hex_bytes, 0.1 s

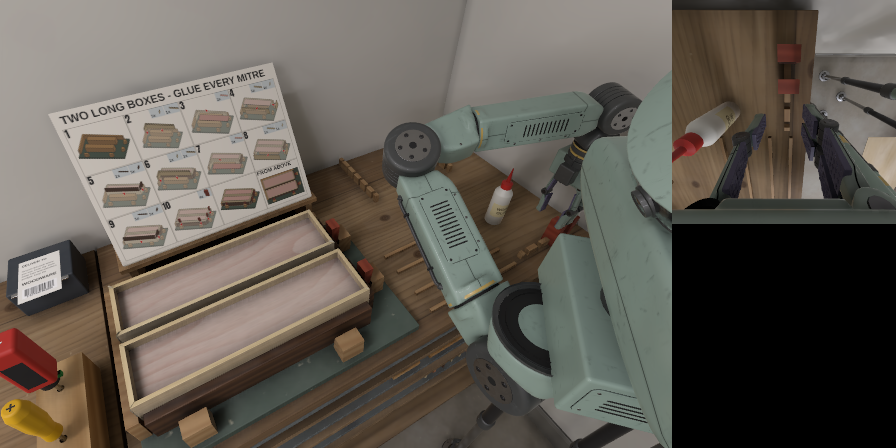R 476 577 599, -1 100 0, 49 0 -87, 46. Base. Camera 693, -1 71 70, 100 1 0

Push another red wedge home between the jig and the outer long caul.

85081580C8008008009DA800800800
